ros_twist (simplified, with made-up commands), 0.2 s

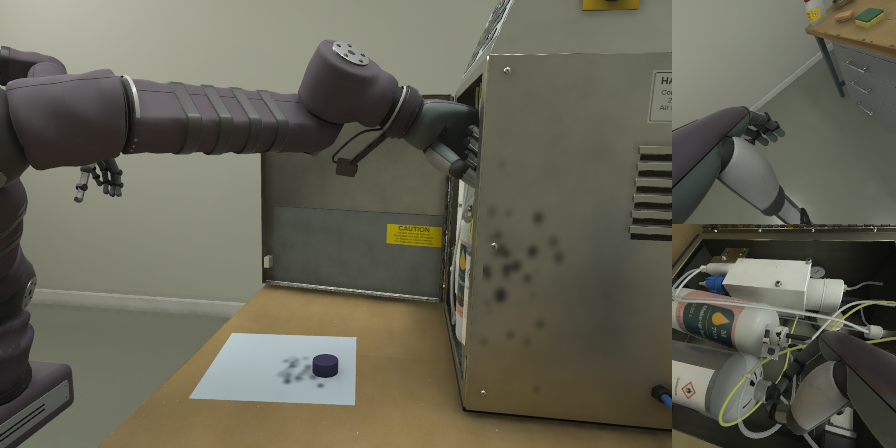R 93 -896 247, -37 -74 -57, 88 -48 5, 4, tips 17 26 140, 15 52 140, 7 37 66, -9 36 58, -23 35 52. L 482 -79 180, 0 0 -100, -100 0 0, 114, tips 15 24 137, 21 -109 141, 4 -109 141, -13 -110 136, -28 -111 118. Camera -512 -779 309, 97 15 -17, 16 -99 2

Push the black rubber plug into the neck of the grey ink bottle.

right_twist: {linear: {x: -0.002, y: -0.001, z: -0.011}, angular: {x: 0.06, y: 0.17, z: 0.00}}
right_gripper: {position: 0.000}
right_thumb: {thumb_x: 0.000, thumb_y: 0.000, thumb_z: 0.000}
right_index: {index_x: 0.000, index_y: 0.000, index_z: 0.000}
right_middle: {middle_x: 0.000, middle_y: 0.000, middle_z: 0.000}
right_ring: {ring_x: 0.000, ring_y: 0.000, ring_z: 0.000}
right_little: {little_x: 0.000, little_y: 0.000, little_z: 0.000}
left_twist: {linear: {x: 0.000, y: 0.000, z: 0.000}, angular: {x: 0.00, y: 0.00, z: 0.00}}
left_gripper: {position: 0.114}
left_thumb: {thumb_x: 0.000, thumb_y: 0.000, thumb_z: 0.000}
left_index: {index_x: 0.000, index_y: 0.000, index_z: 0.000}
left_middle: {middle_x: 0.000, middle_y: 0.000, middle_z: 0.000}
left_ring: {ring_x: 0.000, ring_y: 0.000, ring_z: 0.000}
left_little: {little_x: 0.000, little_y: 0.000, little_z: 0.000}
